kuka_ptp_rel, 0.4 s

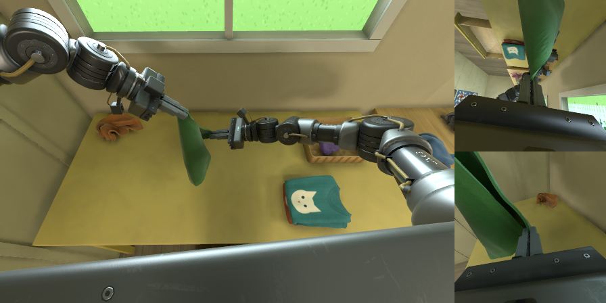R joints 58 29 -95 81 -3 17 55, 571 3 1019, 22 93 -30, 97 -23 3, 3. L joints 83 40 -74 112 -59 14 -114, 493 75 1226, -3 -71 -70, 98 -14 11, 3. Torso joints 922. Base. Head -6 57. Camera 120 -7 1604, 54 -5 -84, -10 -100 0

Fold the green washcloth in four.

R: PTP_REL {A1 8.66, A2 0.20, A3 -3.75, A4 -1.88, A5 -10.56, A6 5.74, A7 0.53}
R: GRIP(0.0)
L: PTP_REL {A1 -0.06, A2 0.81, A3 -1.50, A4 1.51, A5 -0.05, A6 -0.94, A7 -10.80}
L: GRIP(1.8)
